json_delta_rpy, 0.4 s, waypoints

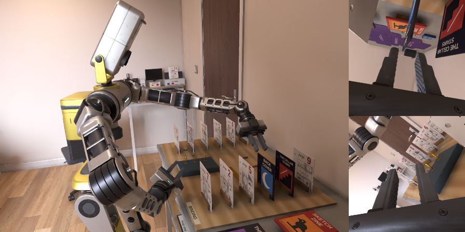R 308 -96 141, 42 89 17, 71 -21 -67, 26. L 638 -41 186, 19 -80 -57, 97 23 0, 26. Base. Camera 343 -993 604, -4 96 -27, 100 3 -5

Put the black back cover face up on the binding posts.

{"right": {"position": {"x": 13.2, "y": 66.9, "z": -0.5}, "rotation": {"roll": -0.2, "pitch": -0.4, "yaw": 12.0}}, "left": {"position": {"x": -2.8, "y": 2.5, "z": -38.2}, "rotation": {"roll": 0.2, "pitch": -1.1, "yaw": 0.5}}}
